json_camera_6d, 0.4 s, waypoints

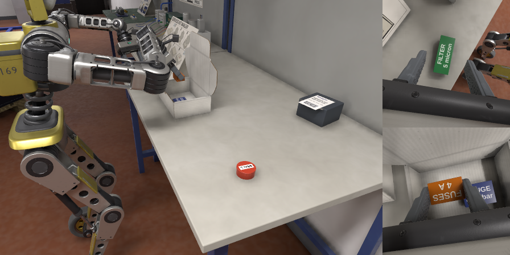R -55 -224 1139, 55 58 60, 37 48 -80, 54. L -270 -304 1322, 39 92 5, -75 35 -56, 66. Base. Camera 528, -1 -85 -52
{"right": {"position": [-0.055, -0.224, 1.139], "rotation": [0.750, -0.659, -0.053, 0.365, 0.480, -0.798], "gripper": 0.054}, "left": {"position": [-0.270, -0.304, 1.322], "rotation": [0.539, -0.177, -0.824, -0.749, 0.348, -0.564], "gripper": 0.066}, "base": [0.000, 0.000, 0.000]}

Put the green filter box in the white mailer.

{"right": {"position": [-0.060, -0.228, 1.152], "rotation": [0.761, -0.648, -0.045, 0.363, 0.482, -0.797], "gripper": 0.046}, "left": {"position": [-0.270, -0.304, 1.321], "rotation": [0.538, -0.177, -0.824, -0.749, 0.348, -0.564], "gripper": 0.066}, "base": [0.000, 0.000, 0.000]}
